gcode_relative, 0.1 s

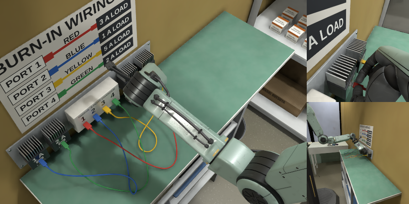R 356 -533 81, 33 -31 -89, -78 -62 -7, 1, tips 21 42 129, 24 69 133, 8 54 76, -14 51 67. Base. Camera 443 101 928, -12 -55 -82, -98 21 0

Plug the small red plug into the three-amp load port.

G91 G1 X-0.5 Y0.3 Z-0.3 A-0.3 B0.0 C-0.5 S5.9
M100 (thumb) -0.1 -2.4 0.0
M100 (index) -0.5 3.4 -0.5
M100 (middle) 0.0 -0.5 1.5
